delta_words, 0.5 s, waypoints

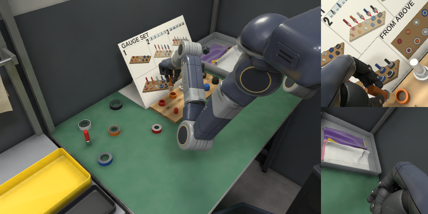R 571 511 1032, -3 100 8, -31 -9 94, 0, tips 21 44 80, 17 48 124, 6 43 74, -10 40 66, -22 39 60. L 47 641 930, -4 100 5, 51 7 -86, 8, tips 16 -35 124, 24 -58 125, 6 -58 125, -10 -43 56, -22 -42 51. Base. Camera 1602, 0 65 76, 100 0 0

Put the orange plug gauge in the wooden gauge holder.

R right 0t500500501i500500500m500500500r500500500l499500501 L right 10 down 20 away 14 tipaway 1 close 8t501487496i499505498m500507497r500500500l500500500 B500500500
